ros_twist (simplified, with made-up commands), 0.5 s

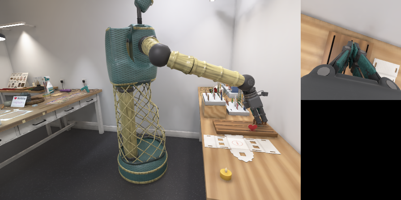R 474 -950 66, 37 -22 -90, -53 -85 0, 2. Base. Camera -343 -1543 434, 28 92 -27, 95 -31 -5

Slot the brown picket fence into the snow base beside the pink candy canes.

twist: {linear: {x: 0.018, y: 0.084, z: 0.083}, angular: {x: 0.00, y: -0.01, z: -0.48}}
gripper: {position: 0.000}
cmd_vel: {linear: {x: 0.000, y: 0.000}, angular: {z: 0.000}}
